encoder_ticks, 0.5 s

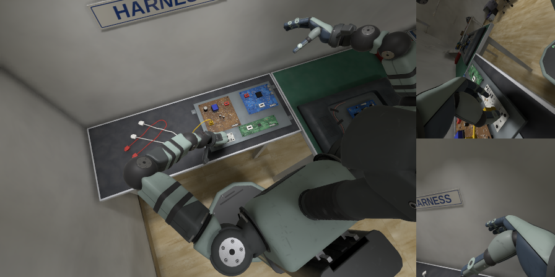R joints 138 92 79 118 51 -9 -10, 480 -306 456, 36 80 -48, 93 -36 9, 81, tips 13 -10 103, 18 89 104, 3 90 105, -11 90 102. L joints 95 24 51 105 15 -7 -120, 403 -7 49, 15 -7 -99, 26 97 -4, 20, tips 13 -17 104, 13 -63 105, 5 -37 66, -8 -34 55. Torso joints 763. Base. Camera 163 221 985, 29 -19 -94, -53 -85 1
3615,3094,2947,3392,2632,1942,1934,81,13,-10,103,18,89,104,3,90,105,-11,90,102,3126,2322,2633,3238,2217,1973,687,20,13,-17,104,13,-63,105,5,-37,66,-8,-34,55,763,0,0,2048

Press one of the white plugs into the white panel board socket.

3615,3093,2947,3391,2633,1942,1934,81,13,-10,103,18,89,104,3,90,105,-11,90,102,3202,2369,2658,3353,2258,1994,740,21,13,-16,104,13,-63,105,5,-37,63,-8,-33,56,763,0,0,2048
